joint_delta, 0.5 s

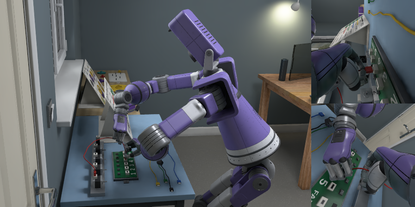R joints 103 15 -86 82 97 -55 -56, 497 113 111, 19 7 -98, -36 93 0, 0, tips 17 41 107, 19 51 108, 7 45 63, -10 43 56. L joints 93 52 -119 123 -42 -54 53, 476 104 52, 83 14 -54, -29 93 -21, 0, tips 17 -37 106, 19 -52 108, 6 -43 74, -10 -40 66. Torso joints 401. Base. Camera 0 1576 843, 20 -92 -32, -97 -22 3

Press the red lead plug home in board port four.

R499499500497501499498500t502508495i502493495m500500500r500500500 L483487499473482503520501t501494498i501506497m500499498r500500498 B500500500
